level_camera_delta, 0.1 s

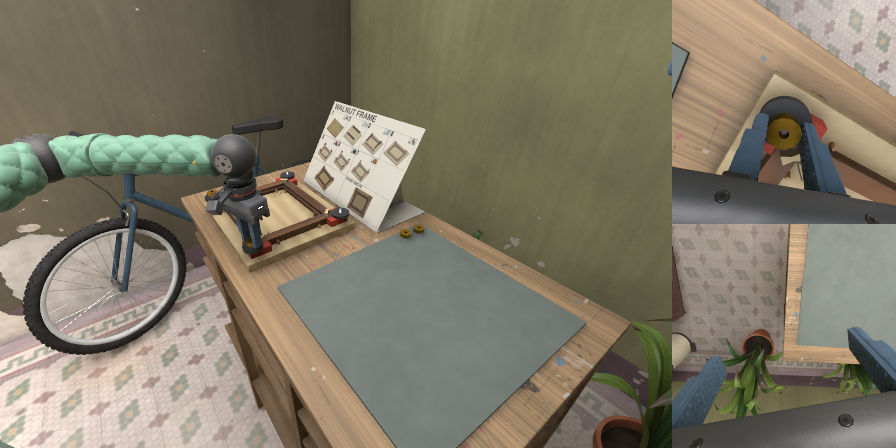R 319 37 247, 0 100 0, -77 0 64, 110. L -214 447 632, 0 100 0, -80 0 60, 29. Base. Camera 519, -1 54 84, 100 3 0

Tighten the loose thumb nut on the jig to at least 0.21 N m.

R500500500 L500500501500555500471 B500500500
